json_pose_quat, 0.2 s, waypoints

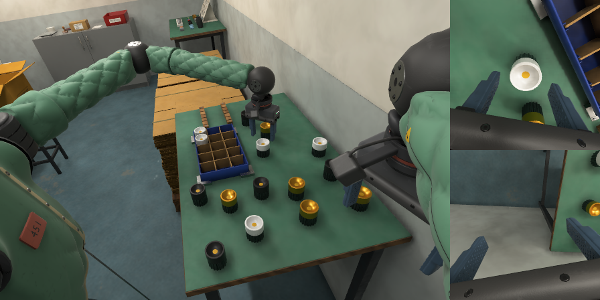R 654 -379 319, 0 0 -100, 0 100 0, 110. L 808 178 94, 0 0 -100, -49 87 0, 68. Base. Camera 396 -490 638, 29 74 -61, 89 -44 -12
{"right": {"position": [0.654, -0.379, 0.319], "rotation": [0.001, 0.000, -1.000, 0.000], "gripper": 0.110}, "left": {"position": [0.808, 0.178, 0.094], "rotation": [0.001, -0.253, 0.967, 0.001], "gripper": 0.068}, "base": [0.000, 0.000, 0.000]}

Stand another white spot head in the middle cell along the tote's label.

{"right": {"position": [0.654, -0.380, 0.319]}, "left": {"position": [0.808, 0.178, 0.081]}}
